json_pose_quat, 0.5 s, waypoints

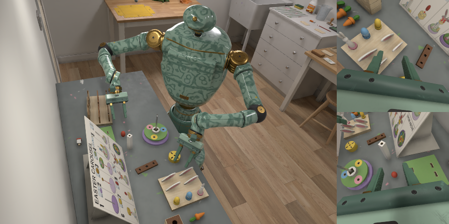R 531 -235 127, 58 49 -65, 64 -77 0, 48. L 642 146 102, 66 -14 -73, -21 -98 0, 48. Base. Camera 1319 253 1023, -71 -21 -68, -36 93 10
{"right": {"position": [0.531, -0.235, 0.127], "rotation": [0.143, -0.853, -0.310, -0.394], "gripper": 0.048}, "left": {"position": [0.642, 0.146, 0.102], "rotation": [0.039, 0.926, -0.096, 0.362], "gripper": 0.048}, "base": [0.000, 0.000, 0.000]}

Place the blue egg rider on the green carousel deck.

{"right": {"position": [0.531, -0.235, 0.128]}, "left": {"position": [0.721, 0.222, 0.102], "rotation": [-0.055, 0.930, 0.142, 0.334]}}
